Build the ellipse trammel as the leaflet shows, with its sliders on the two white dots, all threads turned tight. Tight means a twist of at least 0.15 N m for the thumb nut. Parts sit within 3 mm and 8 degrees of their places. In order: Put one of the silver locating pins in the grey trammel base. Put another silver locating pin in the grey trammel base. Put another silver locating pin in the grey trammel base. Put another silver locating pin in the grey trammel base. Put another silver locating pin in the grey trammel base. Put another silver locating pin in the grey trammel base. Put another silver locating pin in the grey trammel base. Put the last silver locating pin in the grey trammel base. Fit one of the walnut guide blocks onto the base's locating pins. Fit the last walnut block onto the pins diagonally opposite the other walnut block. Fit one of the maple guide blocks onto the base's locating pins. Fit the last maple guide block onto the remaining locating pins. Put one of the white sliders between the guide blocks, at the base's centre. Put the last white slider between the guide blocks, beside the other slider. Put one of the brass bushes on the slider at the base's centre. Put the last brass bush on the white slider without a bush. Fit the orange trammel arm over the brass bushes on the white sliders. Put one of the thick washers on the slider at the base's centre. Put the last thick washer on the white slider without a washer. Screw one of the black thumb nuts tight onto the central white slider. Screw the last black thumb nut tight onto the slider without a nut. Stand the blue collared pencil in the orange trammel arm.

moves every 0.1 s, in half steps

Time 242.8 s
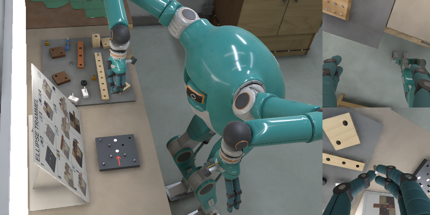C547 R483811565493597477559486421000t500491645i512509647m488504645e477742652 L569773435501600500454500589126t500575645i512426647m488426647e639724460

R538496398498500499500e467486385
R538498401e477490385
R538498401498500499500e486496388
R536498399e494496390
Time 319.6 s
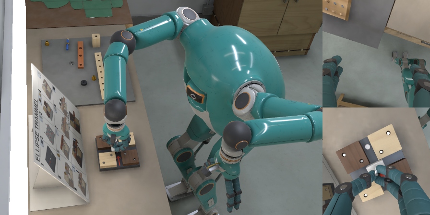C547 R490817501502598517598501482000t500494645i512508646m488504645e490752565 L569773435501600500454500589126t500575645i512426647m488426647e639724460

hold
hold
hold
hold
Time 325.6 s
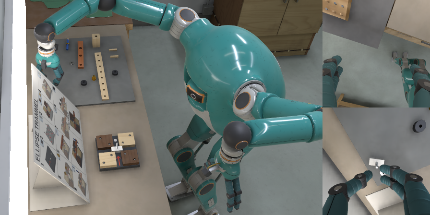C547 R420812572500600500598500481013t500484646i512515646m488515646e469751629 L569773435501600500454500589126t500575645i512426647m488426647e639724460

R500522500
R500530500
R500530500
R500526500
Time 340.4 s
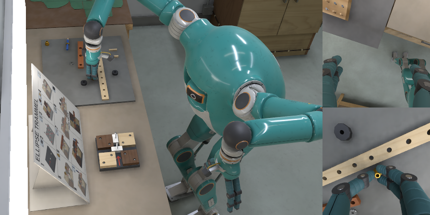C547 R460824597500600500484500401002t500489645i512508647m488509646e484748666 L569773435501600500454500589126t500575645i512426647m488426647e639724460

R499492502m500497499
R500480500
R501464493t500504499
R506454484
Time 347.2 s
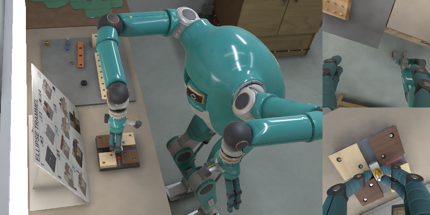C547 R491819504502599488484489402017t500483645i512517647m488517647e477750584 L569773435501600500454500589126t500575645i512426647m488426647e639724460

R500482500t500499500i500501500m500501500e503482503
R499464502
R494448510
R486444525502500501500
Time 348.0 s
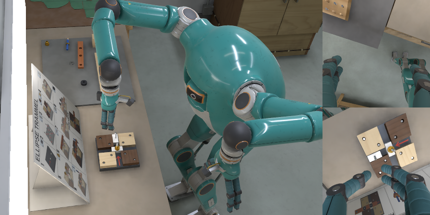C547 R481806520501599489484490402018t500482645i512518647m488517647e473741600 L569773435501600500454500589126t500575645i512426647m488426647e639724460

R444500589e484498586
R444500589503500500500e488504585
R444502589e493504581
R444502589503500500500e499502581
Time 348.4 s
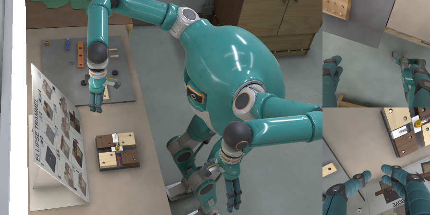C547 R469806540501600491484491402018t500482645i512518647m488517647e471742620 L569773435500600500454500589126t500575645i512426647m488426647e639724460

R444500589504500501500
R444502589
R443500588503500500500
R446500588503500500500
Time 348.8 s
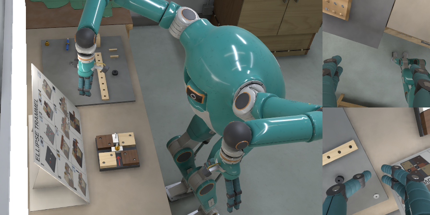C547 R457806560501600493484493401018t500482645i512518647m488517647e472743637 L569773435500600500454500589126t500575645i512426647m488426647e639724460

R446500588e518500562
R443500588503500500500
R443500588
R446500588503500503500
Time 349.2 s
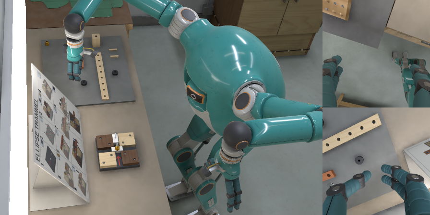C547 R444806580501600494484494401018t500482645i512518647m488517647e476744651 L569773435501600500454500589126t500575645i512426647m488426647e639724460

R446500588503500503500
R444500589503500500500e517502536
R444502589503500500500e515500529
R443500588e515500526
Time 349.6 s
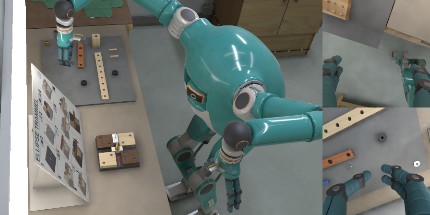C547 R432806600501600496484496401018t500482645i512518647m488517647e480745659 L569773435500600500454500589126t500575645i512426647m488426647e639724460

R444502589
R446500588504500501500
R444502589
R443500588
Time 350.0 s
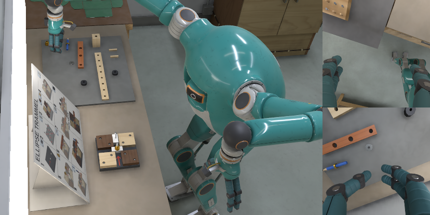C547 R420806620501600498485498401018t500482645i512518647m488517647e482747663 L569773435501600500454500589126t500575645i512426647m488426647e639724460

R443500588
R444504587503500503500
R447512583
R451520576
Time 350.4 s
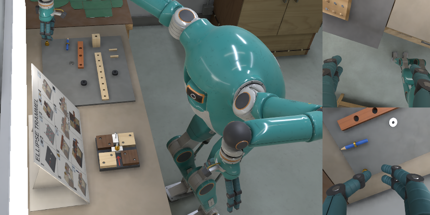C547 R408807639500600499484499401018t500482645i512518647m488517647e480750661 L569773435501600500454500589126t500575645i512426647m488426647e639724460

R463536555e483518477
R477550533e486516483
R490546515e492514493
R499536504503500500500e497514500
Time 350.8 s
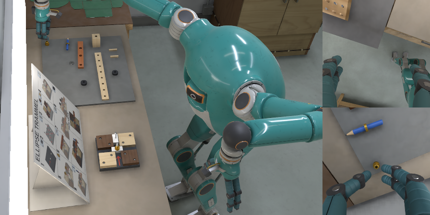C547 R402816648500600499485500401018t500482645i512518647m488517647e476754657 L569773435501600500454500589126t500575645i512426647m488426647e639724460

R501518498
hold
R498500499
hold
R500500500
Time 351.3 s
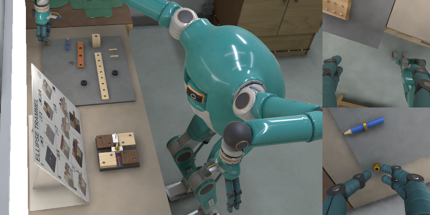C547 R402819648500600500485501401018t500482645i512518647m488517647e476755657 L569773435501600500454500589126t500575645i512426647m488426647e639724460

hold
hold
R502514501
R503526503
R502528501
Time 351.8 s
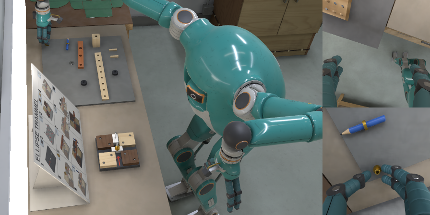C547 R403822648501600501485501401018t500482645i512518647m488517647e476756658 L569773435501600500454500589126t500575645i512426647m488426647e639724460

R500520500
R501512498
hold
hold
Rt500504500i500495500m500496500
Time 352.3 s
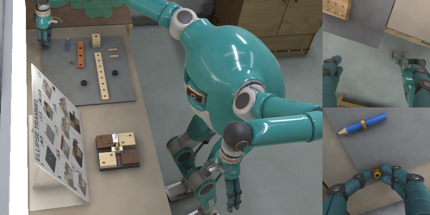C547 R403824648500600500485501401018t500482645i512518647m488517647e476757658 L569773435501600500454500589126t500575645i512426647m488426647e639724460

Rt500505500i500494500m500495500
Rt500505500i500494500m500495500
Rt500505500i500494499m500495500
Rt500505500i500494499m500495500
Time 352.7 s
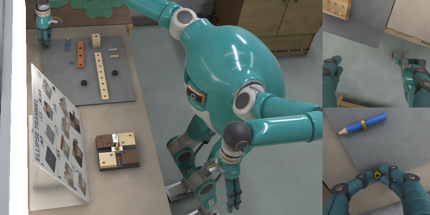C547 R403824648500600500485501401007t500487645i512511647m488512647e476757658 L569773435501600500454500589126t500575645i512426647m488426647e639724460

Rt500505500i500494500m500495500
Rt500499500i500495500m500495500
Rt500502499i500499499m500499499
Rt500506497i500497498m500497498
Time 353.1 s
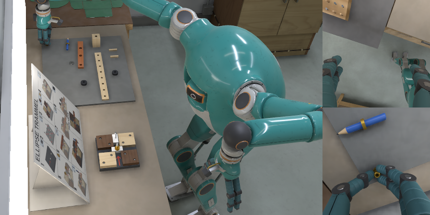C547 R403824648500600500485500401003t500488646i512508647m488508647e476757658 L569773435501600500454500589126t500575645i512426647m488426647e639724460

Rt500508497
Ri500496498
hold
Rt500505498i500495498m500496499
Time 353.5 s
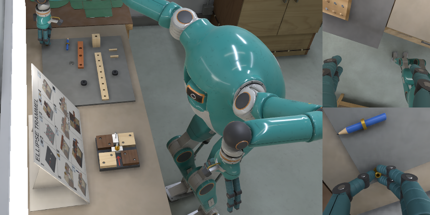C547 R403824648500600500485500401001t500490645i512509647m488509646e476757658 L569773435501600500454500589126t500575645i512426647m488426647e639724460

hold
hold
hold
hold
hold
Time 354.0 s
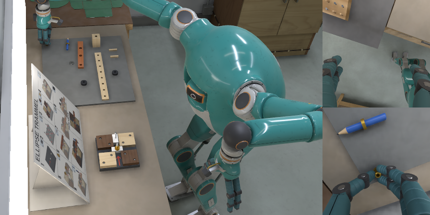C547 R403824648500600500485500401001t500490645i512509647m488509647e476757658 L569773435501600500454500589126t500575645i512426647m488426647e639724460

hold
hold
R499492502
R500480500
R502464494
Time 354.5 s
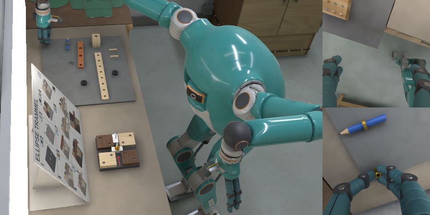C547 R403822648501600500485500401001t500490645i512509647m488509647e477756658 L569773435501600500454500589126t500575645i512426647m488426647e639724460

R510454485499500502500
R526454464
R538460443
R548470425
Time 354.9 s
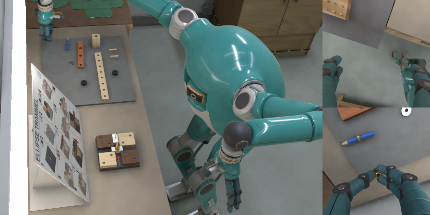C547 R408813640500600500485500401001t500490645i512509647m488509647e480751662 L569773435501600500454500589126t500575645i512426647m488426647e639724460

R556478416497500500500e518476518
R560484412
R560486412
R557488412497502497500
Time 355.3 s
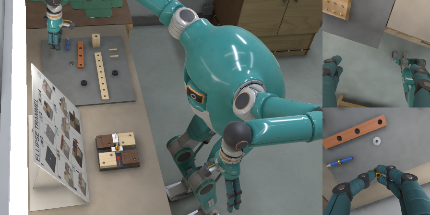C547 R420809621499600499485498401001t500490645i512509647m488509647e483747665 L569773435501600500454500589126t500575645i512426647m488426647e639724460

R557488412
R558486410496500499500
R558486410e491486479
R559488413
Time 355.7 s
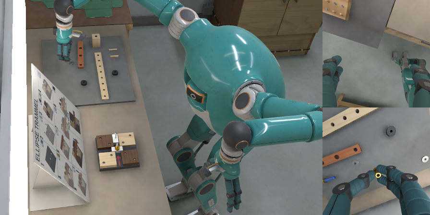C547 R433806601499600496484496401001t500490645i512509647m488509647e481745661 L569773435501600500454500589126t500575645i512426647m488426647e639724460

R557488412497500500500
R558488410
R558486410
R557486412496500499500e482486450
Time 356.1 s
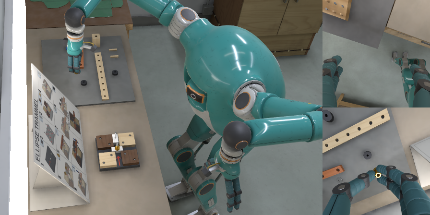C547 R446803581499600495484495401001t500490645i512509647m488509647e477744653 L569773435501600500454500589126t500575645i512426647m488426647e639724460

R557486412e485482447
R559488413e484484439
R559488413497500500500
R558486410
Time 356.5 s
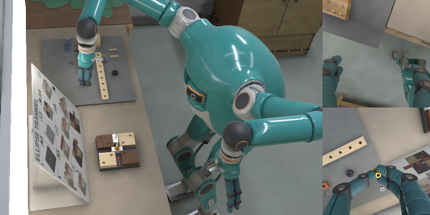C547 R459800562499600493484493402001t500490645i512509647m488509647e473740640 L569773435501600500454500589126t500575645i512426647m488426647e639724460

R558486410
R557486412497498500500e495484420
R557488412496500499500t500504499i500494497m500496498e500486421
R557488412496500499500e504488419
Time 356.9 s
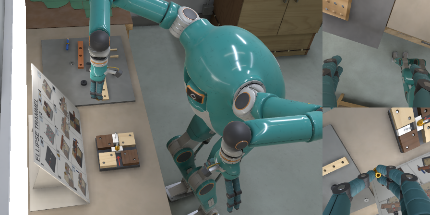C547 R472797542499600491484491402001t500490645i512509647m488509647e472737622 L569773435501600500454500589126t500575645i512426647m488426647e639724460

R557488412e508490417
R556492413497500500500e513490417
R553500419
R542516436497500500500
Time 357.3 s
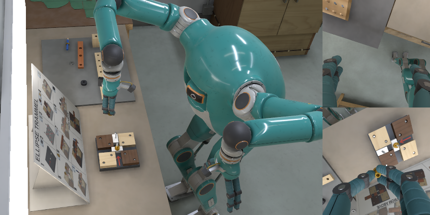C547 R484796523499600490484490402001t500490646i512508646m488509647e475736603 L569773435501600500454500589126t500575645i512426647m488426647e639724460

R529530454
R515538476497500500500
R504532493
R500518500
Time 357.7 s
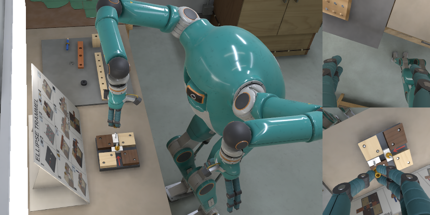C547 R488803516499599489484489402001t500490646i512508646m488509647e475739597 L569773435501600500454500589126t500575645i512426647m488426647e639724460

hold
hold
hold
hold
R500514500503500500500
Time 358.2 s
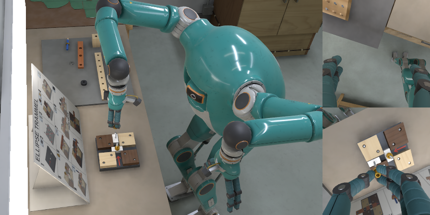C547 R488804516499599488484488402001t500490646i512508646m488509647e475740597 L569773435501600500454500589126t500575645i512426647m488426647e639724460

R500528500504500501500
R500532500504500501500
R500526500
R500516500e500500500
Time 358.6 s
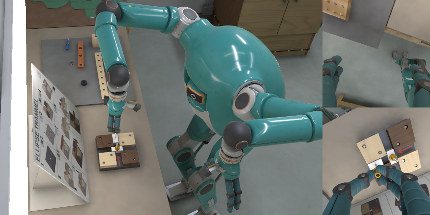C547 R488810516498600491484491402001t500490646i512508646m488509647e475743595 L569773435501600500454500589126t500575645i512426647m488426647e639724460

hold
hold
hold
hold
R498502499
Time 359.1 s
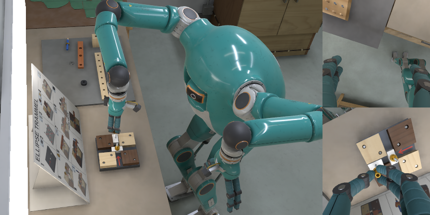C547 R488810516498600491484491402001t500490646i512508646m488509647e475742595 L569773435501600500454500589126t500575645i512426647m488426647e639724460

hold
R500504500
R500506500
R500508500
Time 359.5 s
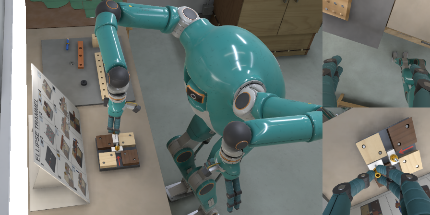C547 R488812516498600491484491402001t500490646i512508646m488509647e475742594 L569773435501600500454500589126t500575645i512426647m488426647e639724460

R500506500
hold
hold
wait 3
R500508500
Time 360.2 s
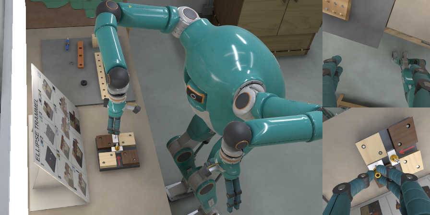C547 R488812516498600491484491402001t500490646i512508646m488509647e475743594 L569773435501600500454500589126t500575645i512426647m488426647e639724460

R500516500
R502522501
R502522501
R500520500
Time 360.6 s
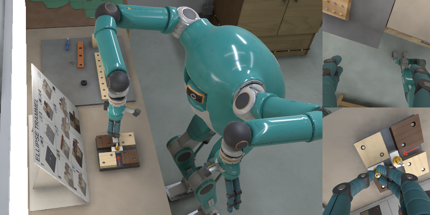C547 R488817516498600491484491402001t500490646i512508646m488509647e474745594 L569773435501600500454500589126t500575645i512426647m488426647e639724460

R500516500
R500512500
R500510500t500504498i500496498m500498499
Rt500501500i500499500m500499500
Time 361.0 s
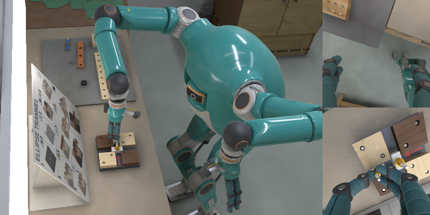C547 R488819516498600491484491402001t500490646i512508646m488509646e474747594 L569773435501600500454500589126t500575645i512426647m488426647e639724460

Rt500499500i500501500m500501500
Rt500497500i500502500m500502500
Rt500496500i500504500m500504500
Rt500495500i500505500m500505500
Rt500494500i500506500m500507500
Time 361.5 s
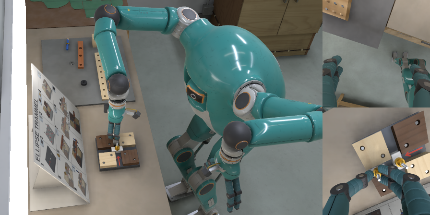C547 R488819516498600491484491402009t500486646i512512646m488512647e474747594 L569773435501600500454500589126t500575645i512426647m488426647e639724460

Rt500496500m500504500
Rt500498500
hold
hold
hold
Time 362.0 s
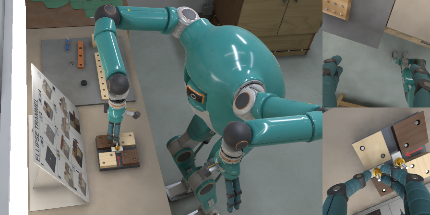C547 R488819516498600491484491402016t500482646i512516646m488516647e474747594 L569773435501600500454500589126t500575645i512426647m488426647e639724460

R500482500
R500466500
R500460500
R500464500
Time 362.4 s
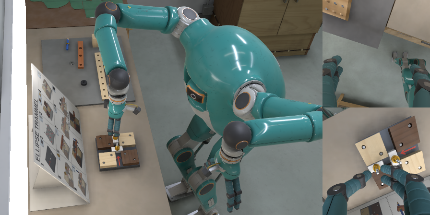C547 R488813516498600491484491402017t500482646i512516646m488516647e474744594 L569773435501600500454500589126t500575645i512426647m488426647e639724460

R500478500
R500492500
hold
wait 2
Rt500497501i500503501m500503501
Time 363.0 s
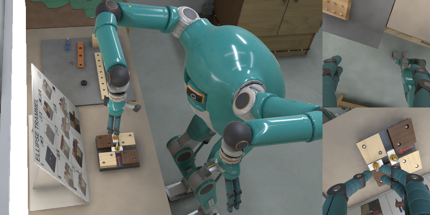C547 R488811516498600491484491402017t500482646i512516646m488516647e474743595 L569773435501600500454500589126t500575645i512426647m488426647e639724460

Rt500484504i500517504m500517504
Rt500463505i500537505m500533504
Rt500454501i500545501m500548500
Rt500461496i500541496m500539497
